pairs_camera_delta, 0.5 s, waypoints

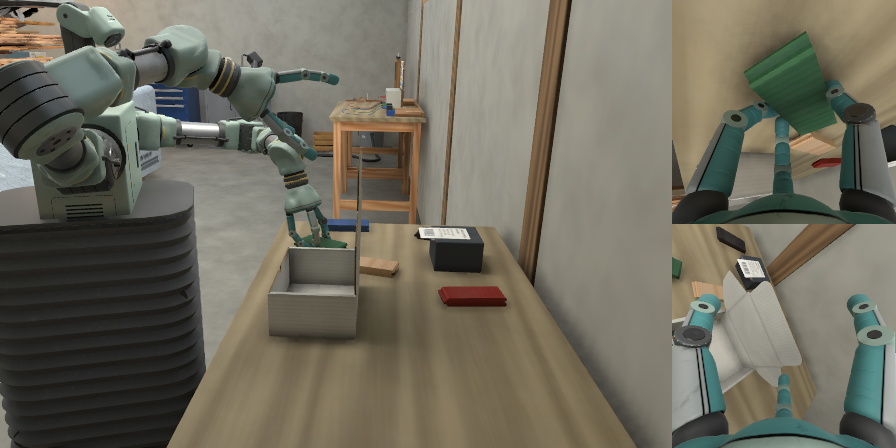R -47 -182 966, 81 34 47, 52 -6 -85, 142, tips 0 -82 147, 71 41 147, -71 41 147. L -56 50 1365, 26 96 12, 56 -25 79, 41, tips 0 59 153, 10 -9 147, -10 -9 147. Base. Camera 503, 1 -95 -31

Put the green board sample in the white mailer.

R: position x=+0 y=+0 z=+0 rotation rx=+0.0 ry=+0.0 rz=-0.1 | L: position x=-80 y=-142 z=+16 rotation rx=+0.0 ry=+0.1 rz=-0.1 grip=-15 thumb thumb_x=+0 thumb_y=-16 thumb_z=+1 index index_x=-1 index_y=+8 index_z=-2 middle middle_x=+2 middle_y=+9 middle_z=-3
